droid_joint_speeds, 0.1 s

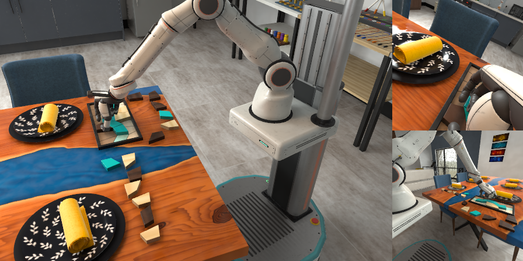R joints 30 40 98 -78 34 119, 625 -421 26, 26 -2 -97, -7 -100 1, 29, tips 24 31 155, 23 101 156, 9 62 104, -14 58 89, -30 56 83. Torso joints 504. Base. Camera 897 762 798, -44 -69 -57, -84 54 0

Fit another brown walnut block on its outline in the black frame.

[-0.06, -0.19, 0.22, -0.07, -0.14, 0.01, 0.79, 0.000, 0.000, 0.000, 0.000, 0.000, 0.000, 0.000, 0.000, 0.000, -0.010, 0.001, 0.013, 0.000, 0.000, 0.000, 0.000, 0.000, 0.000, 0.00]
